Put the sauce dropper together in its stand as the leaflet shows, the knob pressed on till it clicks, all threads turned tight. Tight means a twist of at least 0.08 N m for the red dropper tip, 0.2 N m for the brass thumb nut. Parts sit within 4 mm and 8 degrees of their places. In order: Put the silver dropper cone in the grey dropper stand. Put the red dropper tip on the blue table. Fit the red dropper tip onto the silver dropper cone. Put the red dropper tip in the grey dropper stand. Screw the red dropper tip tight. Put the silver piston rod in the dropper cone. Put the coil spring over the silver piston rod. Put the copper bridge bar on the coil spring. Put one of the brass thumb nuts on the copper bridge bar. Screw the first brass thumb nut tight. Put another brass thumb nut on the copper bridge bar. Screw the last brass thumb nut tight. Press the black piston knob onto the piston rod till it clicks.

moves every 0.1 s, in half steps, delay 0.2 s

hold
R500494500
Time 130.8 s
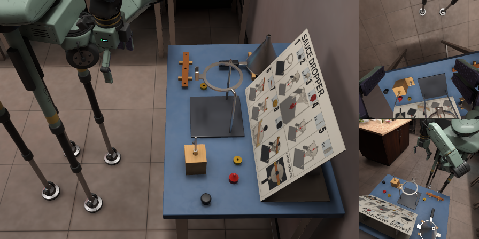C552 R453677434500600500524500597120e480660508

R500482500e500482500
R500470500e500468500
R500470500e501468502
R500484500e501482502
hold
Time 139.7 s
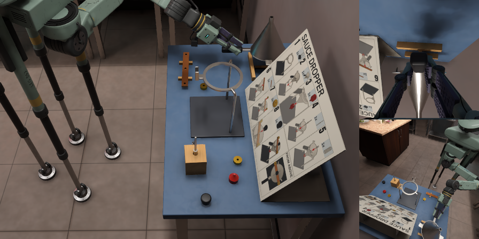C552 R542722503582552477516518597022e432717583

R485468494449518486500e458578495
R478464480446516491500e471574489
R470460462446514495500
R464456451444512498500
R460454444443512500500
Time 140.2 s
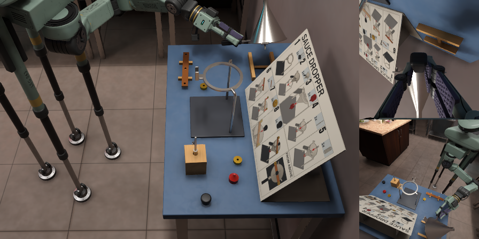C552 R539715503580523444536557574022e421738582

R458456440443514500500
R458456440441516501500
R459454442441514501500
R459454442443514500500
R458454440442514499500
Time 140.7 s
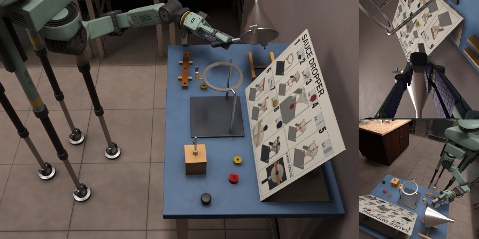C552 R528703488572491431540586530022e421758572

R459454442443514500500
R458454440443514500500
R459456442445514500500
R457456441442514499500
R453454442444516496500
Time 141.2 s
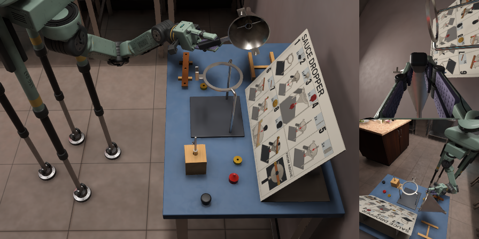C552 R517691472565456437538590477022e424783543

R448458442447516493500
R450464447457514491500
R457472455465514491500
R460472459469512490500
R464476462473510488500
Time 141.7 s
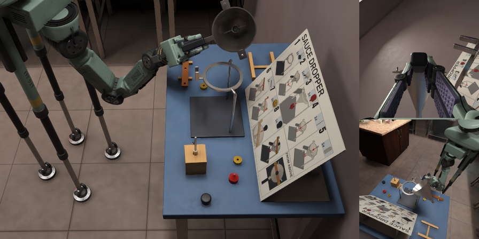C552 R505681458556430457534567435022e421795510

R465480466479510488500
R469482471482510489500
R471480470482510491500
R470480468482508491500
R471480472480508492500
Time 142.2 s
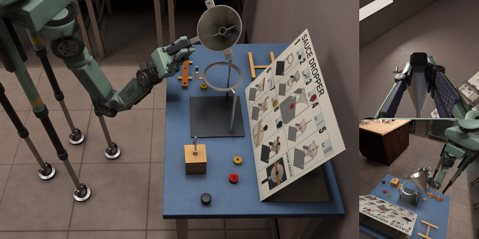C552 R495676450546417469532548418022e418796498

R477482476482508496500
R481480481484506501500
R482478483484506503500
R481478481484506501500
R484478484484506501500
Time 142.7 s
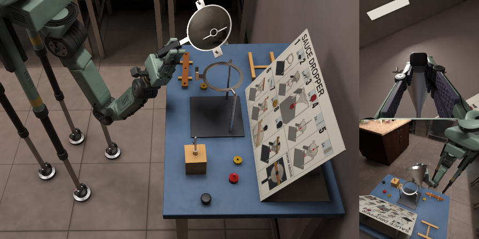C552 R489671444543412482528532410022e417796488

R490474489482506510500
R498472494482506517500e505488452
R501472496482506521500e512484454
R510474499481508524500e523480456
R528474497475516532500e534472446
